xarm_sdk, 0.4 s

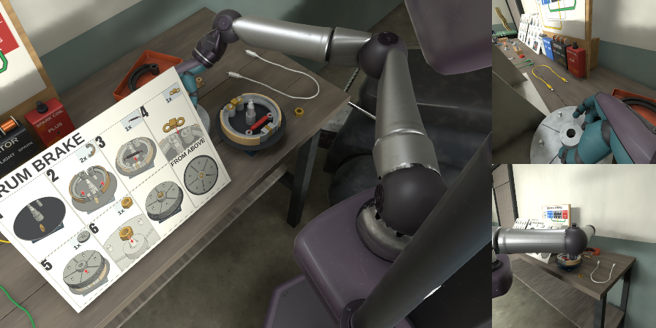R 563 240 74, -53 36 -77, 56 83 1, 36, tips 15 12 124, 15 82 126, 6 44 74, -9 40 66, -21 39 59. Base. Camera -120 406 843, 50 -26 -82, -47 -89 0
arm.set_servo_cartesian([563.0, 239.5, 74.4, 179.5, -39.5, 146.5])
arm.set_gripper_position(321)
arm.move_thumb(15.4, 11.7, 124.3)
arm.move_index(14.8, 82.0, 125.7)
arm.move_middle(6.4, 43.8, 73.9)
arm.move_ring(-9.5, 40.3, 66.0)
arm.move_little(-21.2, 39.3, 59.3)
base.move(0.0, 0.0, 0.0)

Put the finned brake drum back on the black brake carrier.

arm.set_servo_cartesian([562.8, 239.9, 58.2, 180.2, -40.0, 145.9])
arm.set_gripper_position(251)
arm.move_thumb(15.2, 16.9, 124.3)
arm.move_index(14.8, 75.2, 125.7)
arm.move_middle(6.4, 44.1, 73.8)
arm.move_ring(-9.5, 40.3, 66.2)
arm.move_little(-20.8, 39.2, 58.9)
base.move(0.0, 0.1, 0.0)
